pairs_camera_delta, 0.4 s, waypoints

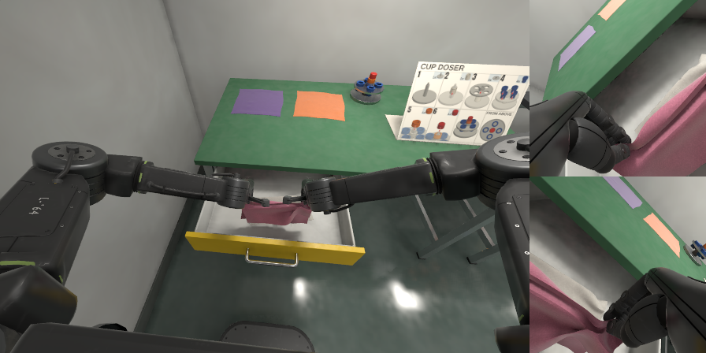R 127 77 658, 0 64 77, 10 -76 64, 0, tips 10 34 103, 19 41 105, 3 46 105, -10 38 102, -23 40 92. L -52 77 686, 0 64 77, -10 76 -64, 0, tips 11 -33 103, 17 -42 105, 4 -45 104, -11 -38 102, -23 -39 92. Base. Head 5 50. Camera 1441, 0 -64 -77

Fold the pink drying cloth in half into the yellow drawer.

R: position x=+1 y=+1 z=+1 thumb thumb_x=+5 thumb_y=+20 thumb_z=-9 index index_x=-3 index_y=-14 index_z=-6 middle middle_x=+1 middle_y=-6 middle_z=-3 ring ring_x=+0 ring_y=+0 ring_z=+0 little little_x=+0 little_y=+0 little_z=+0 | L: position x=-1 y=+2 z=+1 rotation rx=-0.2 ry=+0.2 rz=+0.3 thumb thumb_x=+4 thumb_y=-18 thumb_z=-7 index index_x=-1 index_y=+16 index_z=-7 middle middle_x=-1 middle_y=+3 middle_z=-2 ring ring_x=+0 ring_y=+0 ring_z=+0 little little_x=+0 little_y=+0 little_z=+0 | base forward=+0 left=+0 turn_left=+0.0 | head pan=+0.5 tilt=-0.1
